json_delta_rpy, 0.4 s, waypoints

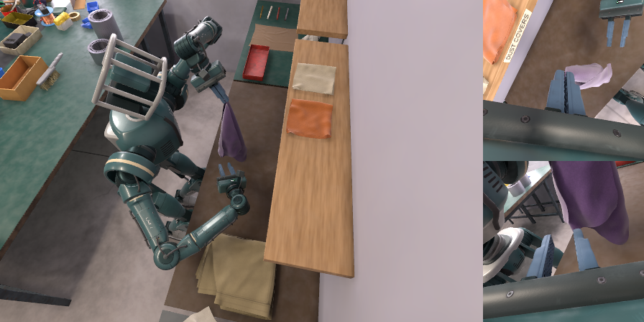R 362 -65 970, -46 85 -24, 89 44 -15, 28. L 352 49 1249, 55 -14 -82, -81 -30 -50, 2. Base. Camera 524 -611 1929, -9 52 -85, 99 17 0

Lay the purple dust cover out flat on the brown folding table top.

{"right": {"position": {"x": -6.9, "y": -6.0, "z": -1.6}, "rotation": {"roll": 0.0, "pitch": 1.1, "yaw": 5.4}}, "left": {"position": {"x": -11.9, "y": -17.8, "z": 1.1}, "rotation": {"roll": -0.6, "pitch": 1.3, "yaw": -6.5}, "grip": 0.04}, "base": {"forward": 0.0, "left": 0.1, "turn_left": 0.0}}
